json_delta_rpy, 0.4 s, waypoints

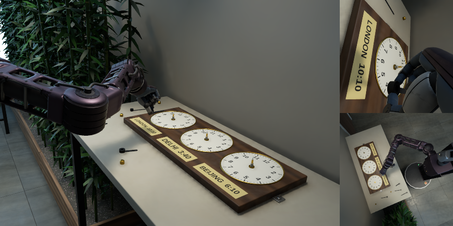R 564 -133 96, 42 -25 -87, 51 86 0, 7, tips 14 25 91, 15 52 92, 5 37 57, -8 34 51, -18 34 46. Base. Camera 132 -1011 474, 46 81 -36, 88 -48 3

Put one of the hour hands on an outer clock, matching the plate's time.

{"arm": {"position": {"x": 1.1, "y": -0.5, "z": -0.6}, "grip": 0.04, "thumb": {"thumb_x": 1.0, "thumb_y": 2.0, "thumb_z": -1.0}, "index": {"index_x": 0.9, "index_y": -3.4, "index_z": -1.5}, "middle": {"middle_x": 0.0, "middle_y": 0.2, "middle_z": 0.1}, "ring": {"ring_x": -0.1, "ring_y": 0.2, "ring_z": -0.2}, "little": {"little_x": 0.3, "little_y": 0.0, "little_z": 0.1}}, "base": {"forward": 99.3, "left": -31.5, "turn_left": 3.2}}
